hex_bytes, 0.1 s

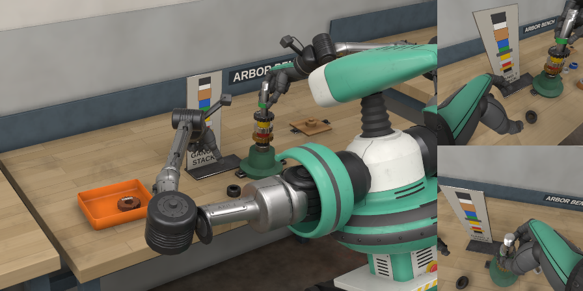R 143 742 1662, -43 87 -24, -40 6 92, 18, tips 17 24 124, 15 70 125, 7 45 63, -10 43 56, -22 42 51. L 6 823 1512, 46 87 19, 37 1 -93, 68, tips 15 -5 124, 24 -88 125, 6 -89 125, -10 -40 66, -22 -39 60. Base. Camera 957, 1 47 88, 100 -2 0

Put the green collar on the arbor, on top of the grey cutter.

7D4805848800800800F757FF7E080E7F982A80C80080080080080080080080080080080080080080080049C800800800800800800800800800800800800800800800800800800
